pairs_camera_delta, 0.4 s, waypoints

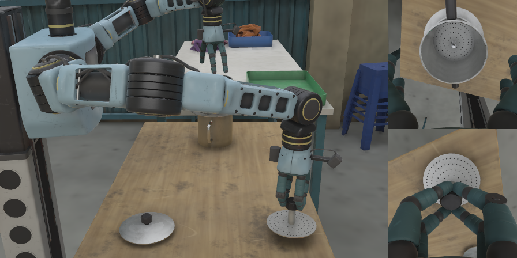R 214 158 887, 2 93 36, -41 33 -85, 0, tips 20 -6 129, 19 7 129, -19 6 129, -19 -8 130. L 64 -207 1344, 4 92 38, 22 36 -91, 112, tips 19 79 123, 19 -79 124, -19 -78 124, -19 78 124. Base. Camera 557, -3 -93 -36

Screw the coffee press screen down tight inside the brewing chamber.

R: position x=-1 y=-2 z=+1 rotation rx=-0.2 ry=+0.0 rz=+0.0 thumb thumb_x=-1 thumb_y=-1 thumb_z=+1 index index_x=+0 index_y=-1 index_z=+0 middle middle_x=+0 middle_y=+0 middle_z=+0 ring ring_x=+0 ring_y=+2 ring_z=-1 | L: position x=-1 y=-1 z=+2 rotation rx=-0.1 ry=+0.0 rz=+0.0 thumb thumb_x=+0 thumb_y=+0 thumb_z=+0 index index_x=+0 index_y=-1 index_z=+0 middle middle_x=+0 middle_y=+0 middle_z=+0 ring ring_x=+0 ring_y=+0 ring_z=+0 | base forward=-10 left=+59 turn_left=-1.4
